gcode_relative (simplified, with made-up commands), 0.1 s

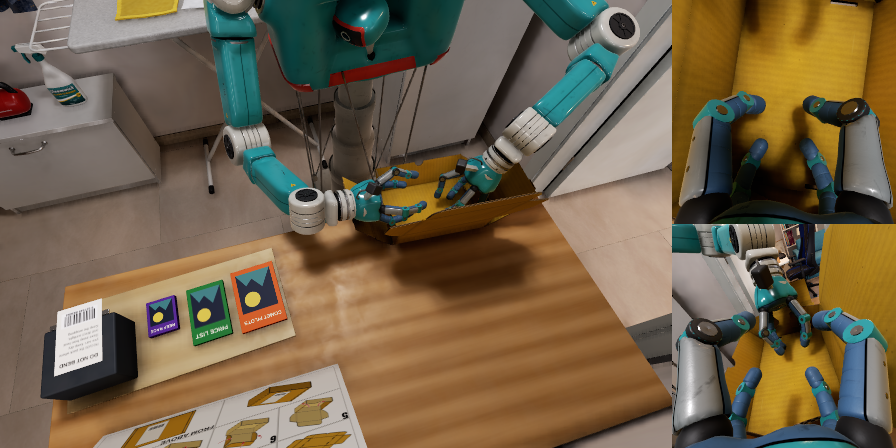R 445 -41 115, 5 99 -13, 44 -13 -89, 70, tips 0 -42 123, 42 0 123, 0 41 123, -42 0 123. L 443 75 27, 4 -53 -85, -69 -63 36, 51, tips 0 32 123, 32 0 123, 0 -33 123, -32 0 123. Base. Camera 781 -302 708, -47 14 -87, 30 95 -1

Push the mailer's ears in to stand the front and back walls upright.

T1 G91 G1 X-3.3 Y0.5 Z-2.6 A0.0 B0.0 C0.0 S73.0
T2 G91 G1 X-1.0 Y0.4 Z11.2 A0.0 B0.0 C0.0 S77.4
T2 M100 (thumb) 0.0 5.5 0.0
T2 M100 (index) 5.3 0.0 0.0
T2 M100 (middle) 0.0 -6.5 -1.0
T2 M100 (ring) -6.5 0.0 -2.4
